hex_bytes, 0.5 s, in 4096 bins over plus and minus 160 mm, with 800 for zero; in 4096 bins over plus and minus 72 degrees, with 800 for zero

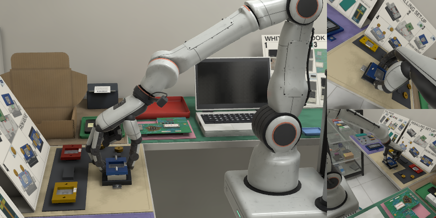R -128 605 1390, 0 100 0, -99 0 -11, 53, tips 21 28 176, 34 102 178, 9 102 178, -14 61 79, -31 60 72. Base. Camera 648, 0 31 95, 100 -1 0

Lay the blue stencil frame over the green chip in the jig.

7E67FD71E8027FF7E59CC7FB72883580D87981C80A8768208037C78C68067CE898800800800
